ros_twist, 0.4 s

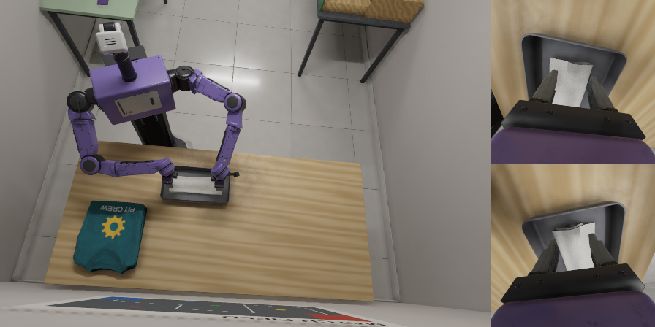R 435 28 884, 0 0 -100, -92 40 0, 58. L 540 275 884, 0 0 -100, 92 -39 0, 58. Base. Camera 1019 89 2479, -32 21 -92, 35 93 10

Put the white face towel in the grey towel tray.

right_twist: {linear: {x: -0.004, y: -0.012, z: 0.077}, angular: {x: 0.00, y: 0.00, z: 0.05}}
right_gripper: {position: 0.085}
left_twist: {linear: {x: -0.014, y: 0.003, z: 0.076}, angular: {x: 0.00, y: 0.00, z: 0.03}}
left_gripper: {position: 0.086}
cmd_vel: {linear: {x: 0.000, y: 0.000}, angular: {z: 0.000}}
